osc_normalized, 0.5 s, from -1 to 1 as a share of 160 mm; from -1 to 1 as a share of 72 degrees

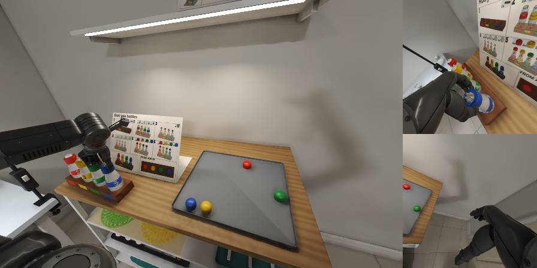R 446 -157 408, 0 0 -100, 100 0 0, 96, tips 15 -12 123, 21 106 124, 4 106 125, -13 107 122, -28 104 102. L 207 649 151, 1 0 -100, 11 -99 0, 37, tips 15 -20 124, 24 -72 125, 7 -73 125, -10 -43 56, -22 -42 51. Base. Camera 121 60 512, 65 58 -49, 63 -77 -7

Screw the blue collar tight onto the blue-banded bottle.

[0.005, -0.004, -0.002, 0.000, 0.000, 0.000, -1.00, 0.000, 0.000, 0.000, 0.000, 0.000, 0.000, 0.000, 0.000, 0.000, 0.000, 0.000, 0.000, 0.000, 0.000, 0.000, 0.004, 0.000, -0.056, 0.001, 0.004, 0.122, 0.53, 0.000, 0.000, 0.000, 0.000, 0.000, 0.000, 0.000, 0.000, 0.000, 0.000, 0.000, 0.000, 0.000, 0.000, 0.000, 0.000, 0.000, 0.000]
